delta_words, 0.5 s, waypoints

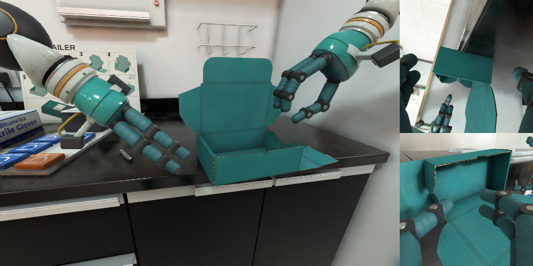R 179 64 309, -58 81 -3, -79 -57 -22, 32, tips 0 -25 145, 12 24 147, -12 24 147. L -59 120 260, 70 69 18, -37 14 92, 120, tips 0 69 145, 12 -68 147, -12 -68 147. Base. Head -3 20. Camera 182, 0 34 94, 100 0 0

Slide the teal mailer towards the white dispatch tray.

R right 0t500500500i500501500m500499500 L right 38 down 19 away 12 tipaway 8 cw 7 open 6t500506500i500494500m500494500 B500500500
